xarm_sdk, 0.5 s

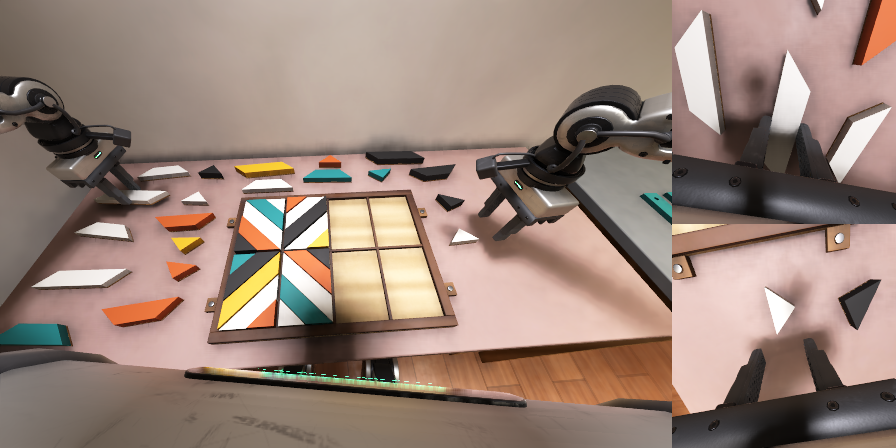R 383 -282 61, 0 0 -100, 98 20 0, 45. L 432 507 34, 0 0 -100, -100 -5 0, 30. Base. Head 4 55. Camera 112 5 415, 57 4 -82, 7 -100 0
right.set_servo_cartesian([383.5, -282.4, 60.7, -179.9, 0.3, 101.8])
right.set_gripper_position(351)
left.set_servo_cartesian([432.5, 507.1, 33.9, -179.9, -0.3, -87.3])
left.set_gripper_position(228)
base.move(0.0, 0.0, 0.0)
head.move(4.0, 54.9)

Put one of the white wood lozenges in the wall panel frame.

right.set_servo_cartesian([383.2, -282.5, 60.9, -180.0, 0.3, 101.8])
left.set_servo_cartesian([431.0, 452.0, 91.9, -180.4, 0.1, -99.2])
left.set_gripper_position(0)
base.move(-0.1, 0.0, 0.0)
